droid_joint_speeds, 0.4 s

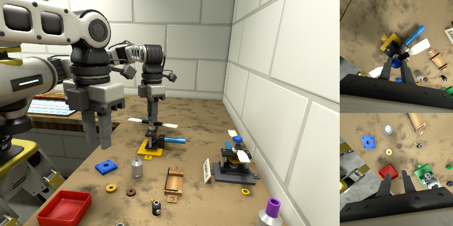R joints 131 46 -115 110 -62 87 -8, 391 -189 1023, 0 0 -100, 91 -41 0, 29. L joints 106 26 -96 90 104 -91 -88, 463 86 974, 0 0 -100, 47 -88 0, 24. Torso joints 345. Base. Camera 553 -536 1210, -5 94 -33, 100 6 3

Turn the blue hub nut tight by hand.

[0.00, 0.00, 0.00, 0.00, 0.00, 0.00, 0.00, 0.73, 0.01, 0.00, -0.01, 0.00, 0.01, 0.01, 0.56, 0.68, 0.000, 0.000, 0.000, 0.000]
